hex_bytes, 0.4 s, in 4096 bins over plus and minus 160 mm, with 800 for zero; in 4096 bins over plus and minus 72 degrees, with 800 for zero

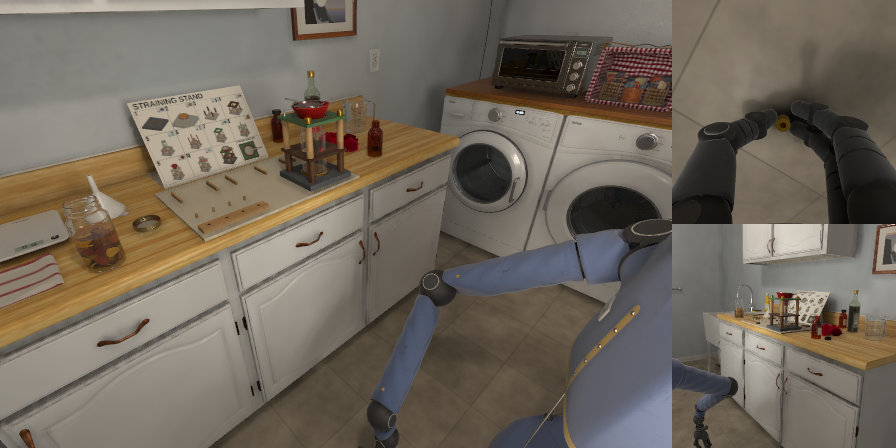R 118 1403 611, -5 100 5, 21 -4 98, 16, tips 0 -20 177, 15 19 178, -15 18 178. Base. Camera 1426, -1 52 86, 100 2 0

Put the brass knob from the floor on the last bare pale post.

800800800800800800EE38007EA8058007C2801800805803800800800
